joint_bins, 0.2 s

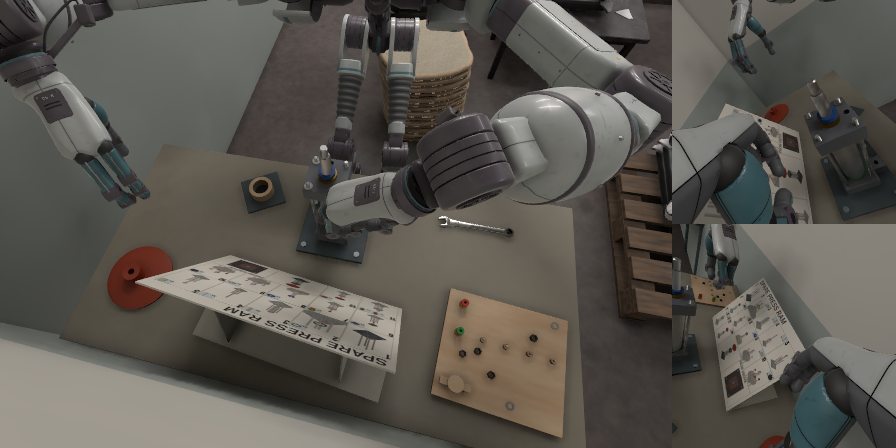R joints 135 69 -73 103 100 -78 -1, 718 -353 305, 0 0 -100, 80 60 0, 87, tips 21 4 153, 34 111 155, 10 111 155. L joints 125 39 -68 94 108 -79 -27, 747 51 242, 0 0 -100, -11 99 0, 8, tips 24 -38 134, 26 -78 136, 9 -54 93. Torso joints 287. Base. Camera 999 88 789, -42 -13 -90, -16 98 -6

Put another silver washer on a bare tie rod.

128 128 128 128 128 128 128 186 128 128 128 128 128 128 128 128 128 122 136 129 121 122 130 122 17 128 128 128 128 128 128 128 128 128 128 128 128 128
